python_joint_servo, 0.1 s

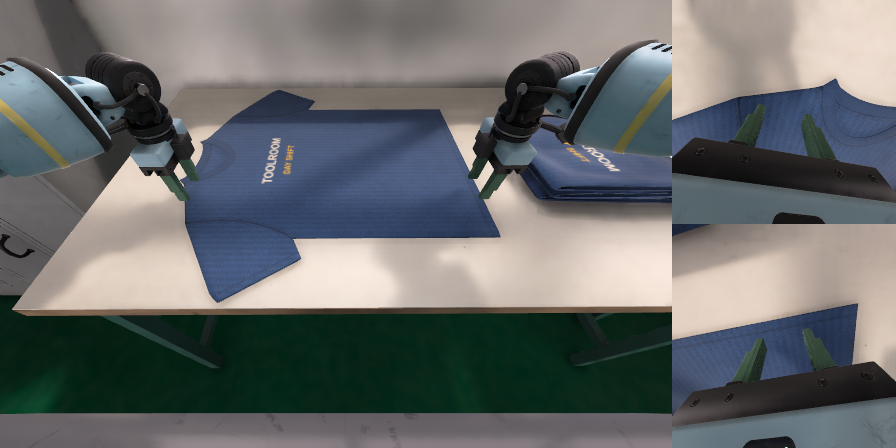R joints 129 40 -105 73 -81 81 120, 623 -308 844, 0 0 -100, -100 -3 0, 52. L joints 117 42 -85 74 -94 91 -58, 618 315 844, 0 0 -100, 100 0 0, 51. Torso joints 335. Base. Head 0 52. Camera 212 0 1229, 62 0 -79, 0 -100 0
right.servo_j([2.254, 0.699, -1.839, 1.277, -1.422, 1.419, 2.094])
right.gripper.move(0.052)
left.servo_j([2.045, 0.735, -1.476, 1.296, -1.634, 1.593, -1.012])
left.gripper.move(0.051)
torso.move(0.335)
base.move(0.000, 0.000, 0.000)
head.move(0.000, 0.908)

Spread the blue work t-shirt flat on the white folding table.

right.servo_j([2.251, 0.699, -1.840, 1.278, -1.424, 1.415, 2.130])
right.gripper.move(0.049)
left.servo_j([2.042, 0.735, -1.477, 1.296, -1.636, 1.589, -1.003])
